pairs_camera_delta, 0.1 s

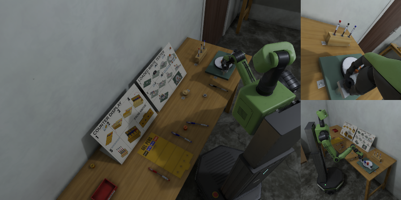R 554 -241 1593, 11 59 80, -10 -79 60, 3, tips 2 35 125, 28 61 126, 6 45 69, -10 42 62. Base. Camera 1294, -11 -59 -80

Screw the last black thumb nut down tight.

position x=+0 y=+0 z=+0 rotation rx=-0.1 ry=+0.0 rz=+0.0 grip=-3 thumb thumb_x=+12 thumb_y=+7 thumb_z=-2 index index_x=-7 index_y=-9 index_z=-4 middle middle_x=+0 middle_y=+0 middle_z=-1 ring ring_x=+0 ring_y=+0 ring_z=+0
